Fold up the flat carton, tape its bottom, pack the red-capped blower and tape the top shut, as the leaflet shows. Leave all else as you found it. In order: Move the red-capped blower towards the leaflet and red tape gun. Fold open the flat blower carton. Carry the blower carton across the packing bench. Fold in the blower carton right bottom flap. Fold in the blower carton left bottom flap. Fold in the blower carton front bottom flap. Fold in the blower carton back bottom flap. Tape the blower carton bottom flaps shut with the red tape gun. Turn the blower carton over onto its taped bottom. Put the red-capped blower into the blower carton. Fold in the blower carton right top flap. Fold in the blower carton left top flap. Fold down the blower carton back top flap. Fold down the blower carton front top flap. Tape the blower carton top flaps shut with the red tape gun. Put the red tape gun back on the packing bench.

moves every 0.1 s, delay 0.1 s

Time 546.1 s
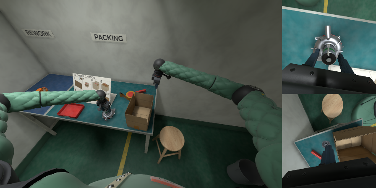C546 R534649407501600500472500404000e634593329 L419704387500600500404500527060e335587314 E505546

L501498499500500501460
L501498499500500500460
L501498499500500500460
hold
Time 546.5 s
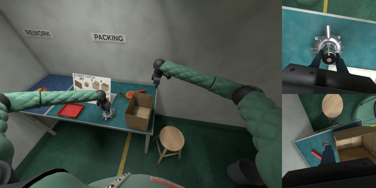C546 R534649407501600500472500404000e634593328 L419703387500600500404500527040e335587314 E505546

hold
hold
L501493498
L501485498
L500469499
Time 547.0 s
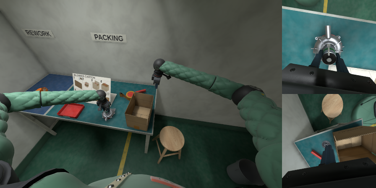C546 R534649407501600500472500404000e634593328 L419703387500600500404500527040e335587314 E505546

L500460499
L501467499
hold
hold
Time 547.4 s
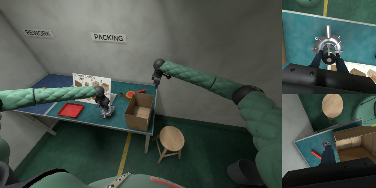C546 R534649407501600500472500404000e634593328 L419692387500600500404500527040e332582311 E505546

hold
hold
hold
L514477497e506495510
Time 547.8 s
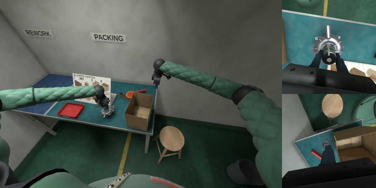C546 R534649407501600500472500404000e634593328 L419691387500600500404500527040e332582312 E505546

L527457496e507488514
L535445497
L534448496
L534448497
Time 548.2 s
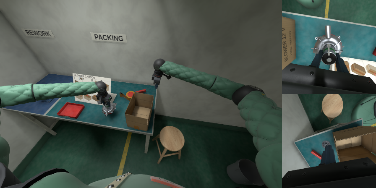C546 R534649407501600500472500404000e634593328 L428678386500600500404500527040e333578314 E505546

L534447497e512488519
L533448497e514487521
L534447497e516488522
L535448496e518489523
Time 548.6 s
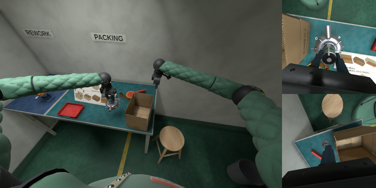C546 R534649407501600500472500404000e633593328 L440658385500600500404500527040e336572320 E505546

L538450495e520488525
L542458495e524491528
L548466496e532496533
L554480495e538501536
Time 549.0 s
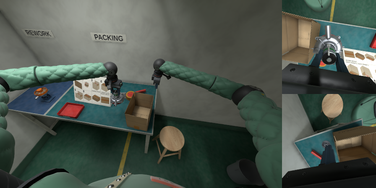C546 R534649407501600500472500404000e634593328 L453642384499600500404500527040e343567328 E505546

L557492495e543506537
L559503494e546511536
L557509494e547514533
L557511493e549514531
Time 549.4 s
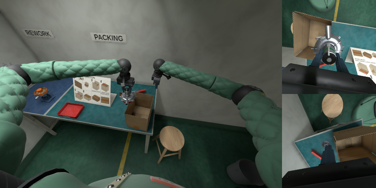C546 R533649407501600500472500404000e633593328 L478636382499600500404500527040e359568342 E505546

L553510493e549513528
L534505495e531509517
Le514507507
hold
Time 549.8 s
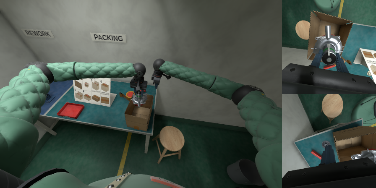C546 R533649407500600500472500404000e632593328 L497641379499600500404499527040e375573352 E505546

hold
hold
hold
L500498499
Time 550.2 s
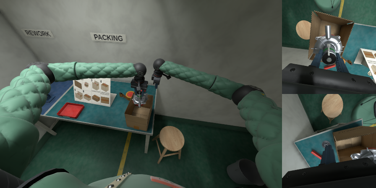C546 R533649407501600500472500404000e633593328 L498641379500600500404500527040e375573352 E505546

L500498499
hold
hold
hold
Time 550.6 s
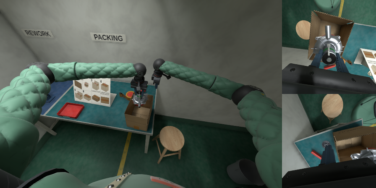C546 R533649407500600500472500404000e633593328 L497641379500600500404500527040e375573352 E505546

L499519499
L498541499e507522499
L498555498500500500500e508528498
L500552499e509527498
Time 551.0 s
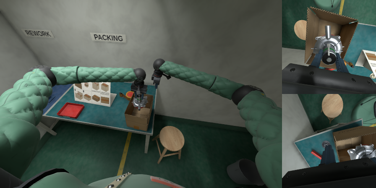C546 R533649407500600500472500404000e633593328 L497650380499600500404500528040e375577351 E505546

L500554498e511529498
L500553498e512528498
L500554498e513530497
L501552498e514529497
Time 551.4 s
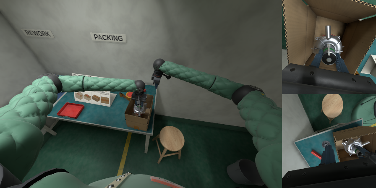C546 R533649407500600500472500404000e633593328 L497673379500600500404500527040e378588349 E505546

L500552498e514528497
L500546499e514526497
L500534499e512520498
L500520499e511513500
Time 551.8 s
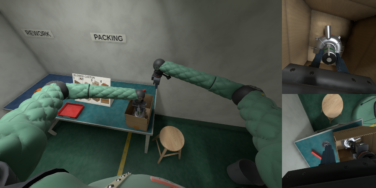C546 R533649407500600500472500404000e633593328 L497695380500600500404500527040e382599347 E505546

L500507499e508507501
Le505503501
L500497498
hold
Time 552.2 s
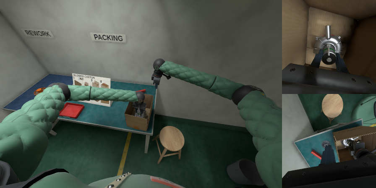C546 R533649407500600500472500404000e633593328 L497701379500600500404500527040e383602347 E505546

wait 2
L501497499
hold
L501496499
hold
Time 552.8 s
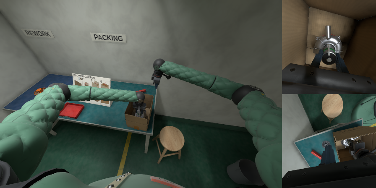C546 R533649407500600500472500404000e633593328 L497702379500600500404500527040e383602347 E505546

hold
hold
L500499499500500500520
hold
hold
